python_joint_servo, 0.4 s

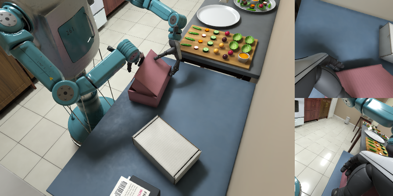R joints 53 18 -59 97 71 -76 -10, 392 24 104, -26 1 -96, 21 98 -5, 47, tips 15 16 125, 21 77 126, 2 78 125. L joints 65 27 -64 67 91 -68 58, 539 67 108, -49 -73 -47, -71 1 71, 96, tips 15 13 123, 21 -103 125, 2 -103 125. Torso joints 325. Base. Camera 763 -639 790, -26 57 -78, 93 36 -5
right.servo_j([0.932, 0.316, -1.022, 1.696, 1.247, -1.331, -0.183])
right.gripper.move(0.047)
right.move_thumb(0.015, 0.016, 0.125)
right.move_index(0.021, 0.077, 0.126)
right.move_middle(0.002, 0.078, 0.125)
left.servo_j([1.137, 0.469, -1.109, 1.161, 1.594, -1.182, 1.020])
left.gripper.move(0.096)
left.move_thumb(0.015, 0.013, 0.123)
left.move_index(0.021, -0.103, 0.125)
left.move_middle(0.002, -0.103, 0.125)
torso.move(0.325)
base.move(0.000, 0.000, 0.000)

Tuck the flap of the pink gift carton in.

right.servo_j([0.934, 0.313, -1.028, 1.673, 1.212, -1.305, -0.204])
right.move_middle(0.001, 0.080, 0.125)
left.servo_j([1.139, 0.466, -1.110, 1.157, 1.601, -1.192, 1.024])
left.move_index(0.021, -0.106, 0.124)
left.move_middle(0.001, -0.094, 0.127)
